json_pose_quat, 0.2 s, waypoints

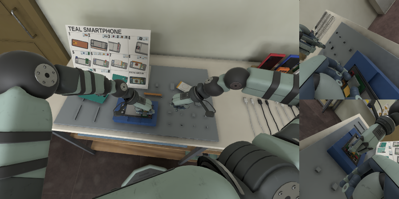R 359 -232 86, 1 1 -100, 44 90 1, 0, tips 18 37 68, 15 40 104, 5 37 62, -8 34 56. L 404 -91 48, 1 -1 -100, 39 92 -1, 9, tips 14 -24 90, 15 -53 91, 5 -37 54, -8 -36 48. Base. Head -18 57. Camera 120 -24 630, 51 -16 -84, -31 -95 0
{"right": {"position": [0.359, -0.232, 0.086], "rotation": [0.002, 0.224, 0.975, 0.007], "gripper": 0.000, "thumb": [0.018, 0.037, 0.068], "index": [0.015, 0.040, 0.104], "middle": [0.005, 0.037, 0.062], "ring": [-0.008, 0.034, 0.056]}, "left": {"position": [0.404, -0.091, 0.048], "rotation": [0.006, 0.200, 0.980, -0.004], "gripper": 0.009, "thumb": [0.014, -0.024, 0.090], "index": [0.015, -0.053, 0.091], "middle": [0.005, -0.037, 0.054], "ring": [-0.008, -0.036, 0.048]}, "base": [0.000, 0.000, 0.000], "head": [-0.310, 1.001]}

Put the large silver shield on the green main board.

{"right": {"thumb": [0.017, 0.038, 0.067], "index": [0.014, 0.039, 0.105], "middle": [0.005, 0.036, 0.063]}, "left": {"position": [0.403, -0.091, 0.048], "rotation": [-0.014, 0.211, 0.977, -0.002], "gripper": 0.000, "thumb": [0.015, -0.028, 0.089], "index": [0.016, -0.050, 0.090]}, "head": [-0.307, 1.000]}
